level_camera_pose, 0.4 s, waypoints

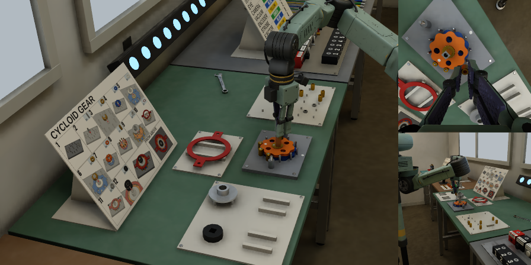R 182 797 1325, 1 100 0, 49 0 -87, 11. Base. Camera 912, -3 52 86, 100 6 0
R545699581501600500549500413011 B500500500

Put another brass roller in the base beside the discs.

R545709579500600500549500413008
